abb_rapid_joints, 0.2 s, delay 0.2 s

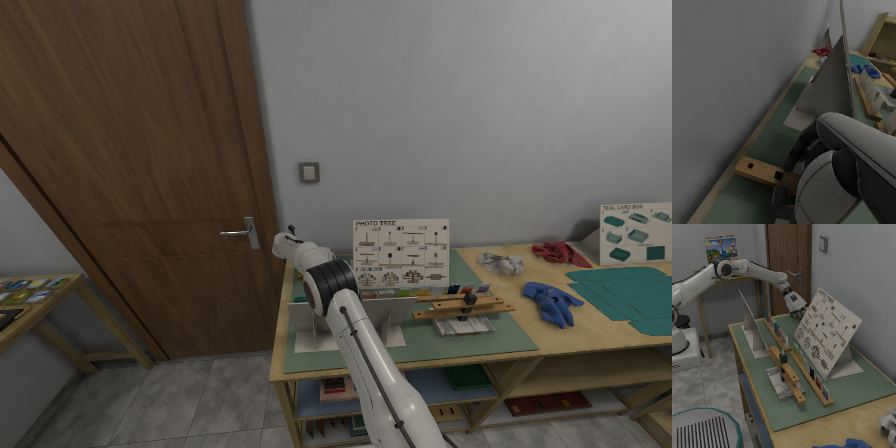R joints -23 62 55 -70 79 120, 844 146 28, 41 0 -91, 0 -100 0, 10, tips 25 45 154, 25 87 156, 9 64 89, -14 61 80, -31 59 72. Torso joints 527. Base. Camera 32 150 775, 84 -8 -53, -9 -100 0
MoveAbsJ [-22.9,61.6,55.3,-70.4,79.1,120.1], vmax, fine, tool0;
g_MoveTo 9.5;
Set_thumb [24.8,44.5,153.7];
Set_index [25.2,86.9,155.9];
Set_middle [9.4,63.8,89.0];
Set_ring [-14.3,60.7,79.7];
Set_little [-31.1,59.0,72.2];
Set_torso [526.6];
Set_base [0.0,0.0,0.0];

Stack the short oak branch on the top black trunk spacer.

MoveAbsJ [-21.8,45.9,72.8,-70.2,77.0,121.3], vmax, fine, tool0;
g_MoveTo 0.0;
Set_thumb [25.5,55.6,149.7];
Set_index [27.1,75.8,150.7];
Set_middle [9.4,63.2,88.7];
Set_ring [-14.4,61.3,79.3];
Set_little [-30.4,59.0,72.1];
